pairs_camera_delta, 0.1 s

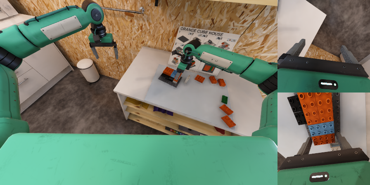R 298 -133 693, 0 57 82, 57 -68 47, 75. L -192 -217 559, 0 57 82, -100 -1 1, 110. Base. Camera 572, 0 -57 -82

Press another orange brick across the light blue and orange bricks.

R: position x=+0 y=+0 z=-2 | L: position x=+0 y=+0 z=-1 | base forward=+0 left=+0 turn_left=+0.0
